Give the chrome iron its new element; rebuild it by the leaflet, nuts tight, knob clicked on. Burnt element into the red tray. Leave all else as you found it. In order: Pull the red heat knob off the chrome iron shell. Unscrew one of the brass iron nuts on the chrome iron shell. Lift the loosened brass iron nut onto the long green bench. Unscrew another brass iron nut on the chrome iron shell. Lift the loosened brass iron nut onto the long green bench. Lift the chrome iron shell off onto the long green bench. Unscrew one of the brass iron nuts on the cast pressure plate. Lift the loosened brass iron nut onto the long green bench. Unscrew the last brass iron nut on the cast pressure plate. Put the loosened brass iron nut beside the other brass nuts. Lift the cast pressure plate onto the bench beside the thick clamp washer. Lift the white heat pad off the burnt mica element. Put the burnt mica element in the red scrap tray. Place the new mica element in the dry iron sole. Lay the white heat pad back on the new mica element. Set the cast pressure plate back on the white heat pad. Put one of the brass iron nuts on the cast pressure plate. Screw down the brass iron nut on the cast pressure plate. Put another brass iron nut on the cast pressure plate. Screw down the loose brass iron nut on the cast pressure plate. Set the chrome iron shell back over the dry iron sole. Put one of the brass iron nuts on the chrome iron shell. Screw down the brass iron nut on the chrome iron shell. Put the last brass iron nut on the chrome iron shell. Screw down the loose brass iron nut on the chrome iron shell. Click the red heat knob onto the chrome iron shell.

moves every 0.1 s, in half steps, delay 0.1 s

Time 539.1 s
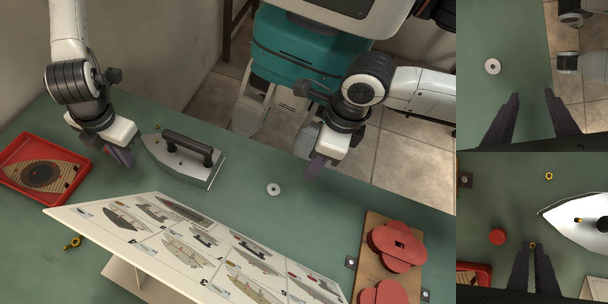C558 R444642330502600504592500460009e430556399 L552632324500600500540500592046e618551291

R523448495500492500500
R547440490500482500500
R570442485500472500500
R584438484500468500500e521464465
R590434482502466500500e528462457
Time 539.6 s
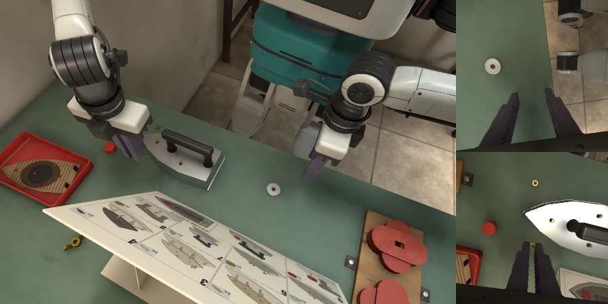C558 R454629327501600503596500473009e432551396 L552632324500600500540500592046e618551291

R584438484502468500500e530464459
R577448485500472500500e529472463
R559474487500478500500
R537504492500486498500
R518536496500492498500
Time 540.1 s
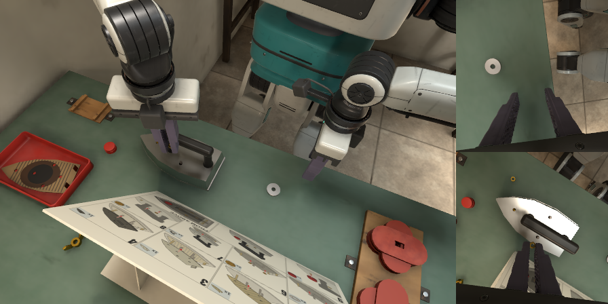C558 R476615323499600504600501500009e439542386 L552632324500600500540500592046e618551291

R506558499
R500562500
R500554500
R500532500
hold
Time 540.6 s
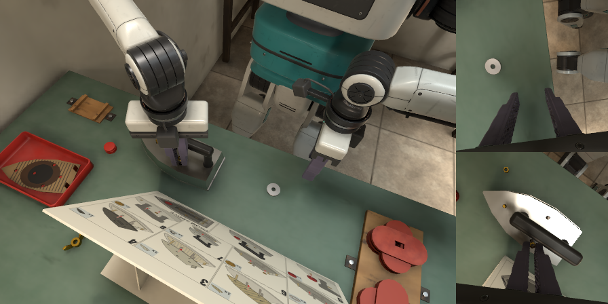C558 R478628323500600504600500504009e440549383 L552632324500600500540500592046e618551291

hold
hold
R498502500
R496506501500502500500
R496512501
R498516500
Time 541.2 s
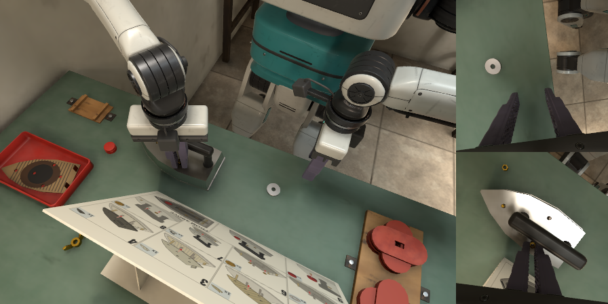C558 R478630323500600504600500503009e439550384 L552632324500600500540500592046e618551291

hold
hold
hold
R494502501500550500500
R492502502500598500500e495494507
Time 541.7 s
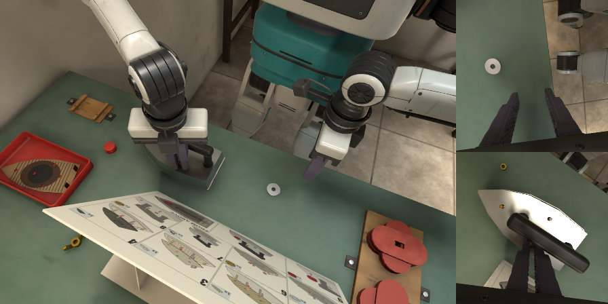C558 R478632323500600504600500503009e439551384 L552632324500600500540500592046e618551291

R492502502500614500500e495492507
R493502504502608502510e494494510
R495502503502568502506e497498505
R496502501500524500500
hold
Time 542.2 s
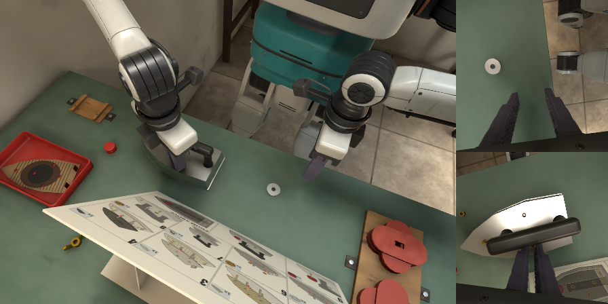C558 R477632324503600503567500425010e438550386 L552632324500600500540500592046e618551291

R502500500500492500500
R504500499500450500500
R505500497500406500500
R505500497500386500500e510498488
R505500497500392500492
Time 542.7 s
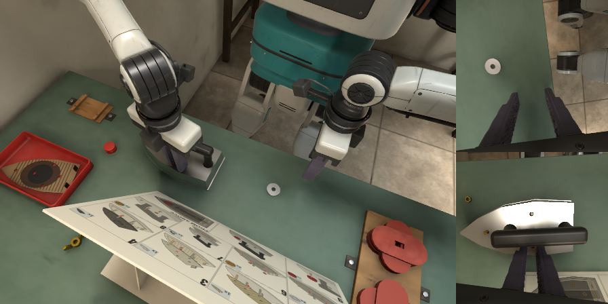C558 R477632323502600504588500453015e438551385 L552632324500600500540500592046e618551291

R504498499498432500500
hold
R500500500
hold
hold
